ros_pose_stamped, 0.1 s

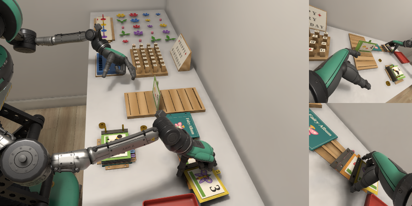R 706 -268 26, 5 -7 -100, 98 21 4, 72, tips 15 -13 123, 15 106 124, 6 43 74, -10 40 66, -21 39 59. L 475 178 87, -3 -87 -48, -99 -4 12, 96, tips 15 12 123, 24 -106 124, 6 -106 125, -10 -41 66, -22 -40 59. Base. Camera 502 -804 719, 10 78 -62, 99 -11 2
right_pose: {position: {x: 0.7063, y: -0.2677, z: 0.0262}, orientation: {x: 0.630, y: 0.776, z: -0.010, w: 0.040}}
right_gripper: {position: 0.0722}
right_thumb: {thumb_x: 0.0151, thumb_y: -0.0125, thumb_z: 0.1228}
right_index: {index_x: 0.0152, index_y: 0.1060, index_z: 0.1235}
right_middle: {middle_x: 0.0063, middle_y: 0.0434, middle_z: 0.0742}
right_ring: {ring_x: -0.0098, ring_y: 0.0403, ring_z: 0.0657}
right_little: {little_x: -0.0215, little_y: 0.0389, little_z: 0.0592}
left_pose: {position: {x: 0.4745, y: 0.1777, z: 0.0870}, orientation: {x: 0.640, y: -0.576, z: 0.328, w: 0.388}}
left_gripper: {position: 0.0960}
left_thumb: {thumb_x: 0.0149, thumb_y: 0.0120, thumb_z: 0.1230}
left_index: {index_x: 0.0238, index_y: -0.1064, index_z: 0.1241}
left_middle: {middle_x: 0.0060, middle_y: -0.1064, middle_z: 0.1251}
left_ring: {ring_x: -0.0096, ring_y: -0.0406, ring_z: 0.0659}
left_little: {little_x: -0.0215, little_y: -0.0396, little_z: 0.0591}
base: {forward: 0.0000, left: 0.0000, turn_left: 0.000}

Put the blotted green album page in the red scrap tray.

right_pose: {position: {x: 0.7065, y: -0.2677, z: 0.0408}, orientation: {x: 0.630, y: 0.776, z: -0.010, w: 0.040}}
right_gripper: {position: 0.0720}
right_thumb: {thumb_x: 0.0152, thumb_y: -0.0132, thumb_z: 0.1227}
right_index: {index_x: 0.0155, index_y: 0.1060, index_z: 0.1235}
right_middle: {middle_x: 0.0063, middle_y: 0.0435, middle_z: 0.0736}
right_ring: {ring_x: -0.0099, ring_y: 0.0398, ring_z: 0.0651}
right_little: {little_x: -0.0213, little_y: 0.0391, little_z: 0.0594}
left_pose: {position: {x: 0.4745, y: 0.1777, z: 0.0871}, orientation: {x: 0.641, y: -0.576, z: 0.328, w: 0.388}}
left_thumb: {thumb_x: 0.0150, thumb_y: 0.0121, thumb_z: 0.1230}
left_index: {index_x: 0.0238, index_y: -0.1063, index_z: 0.1242}
left_middle: {middle_x: 0.0060, middle_y: -0.1059, middle_z: 0.1250}
left_ring: {ring_x: -0.0096, ring_y: -0.0406, ring_z: 0.0660}
left_little: {little_x: -0.0218, little_y: -0.0397, little_z: 0.0592}
